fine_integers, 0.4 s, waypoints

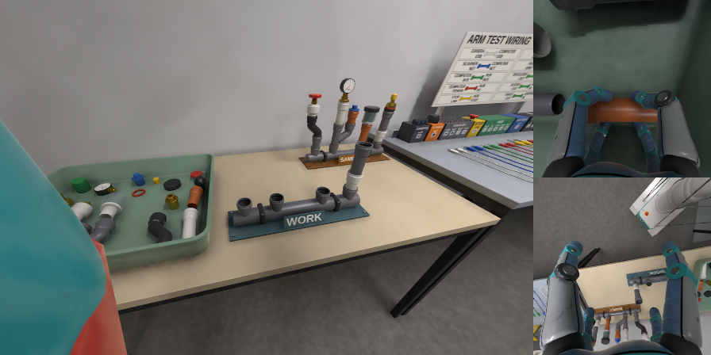R 486 -100 467, 0 0 -100, 0 100 0, 126, tips 0 -73 123, 72 0 123, 0 72 123, -72 0 123. L -92 661 26, 2 4 -100, 21 -98 -3, 39, tips 0 25 122, 26 0 122, 0 -27 122, -28 0 122. Base. Head 43 33. Camera 141 61 396, 61 57 -55, 68 -73 0
48578,-9952,46710,11,-31394,9,12610,0,-7261,12319,7241,0,12326,0,7244,12325,-7240,0,12327,-9175,66083,2614,-30916,-3261,-430,3904,0,2543,12229,2645,0,12202,0,-2701,12214,-2808,0,12192,0,0,0,7492,5792

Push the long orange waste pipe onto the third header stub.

48580,-9956,46711,10,-31384,6,12610,0,-7253,12323,7235,0,12329,0,7235,12329,-7235,0,12329,-8387,65921,6044,-30915,-3261,-433,2404,0,243,11019,-502,0,10506,0,566,10416,366,0,10473,5,3,5,7485,5791
